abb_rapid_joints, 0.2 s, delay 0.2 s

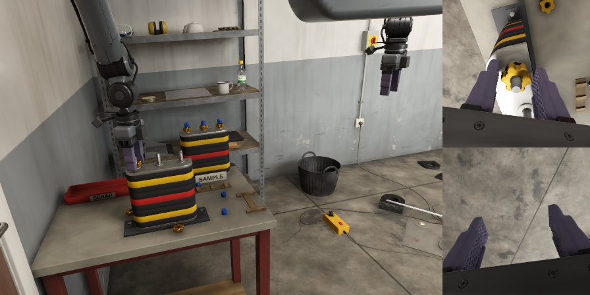R joints 98 60 -122 124 -67 -10 -71, 360 -300 348, 0 0 -100, 65 -76 0, 76. L joints 30 98 -88 105 -32 -6 -10, 182 570 220, 0 0 -100, 97 -24 0, 42. Torso joints 694. Base. Camera -668 359 573, 93 -5 -36, -7 -100 -5
T_ROB_R: MoveAbsJ [98.3,60.4,-121.7,123.8,-66.9,-9.9,-70.7], vmax, fine, tool0;
T_ROB_R: g_MoveTo 75.9;
T_ROB_L: MoveAbsJ [29.6,97.6,-88.1,105.3,-31.8,-6.3,-9.8], vmax, fine, tool0;
T_ROB_L: g_MoveTo 41.9;
Set_torso [694.1];
Set_base [0.0,0.0,0.0];

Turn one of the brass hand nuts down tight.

T_ROB_L: MoveAbsJ [30.6,97.7,-89.0,105.3,-31.7,-6.4,41.4], vmax, fine, tool0;
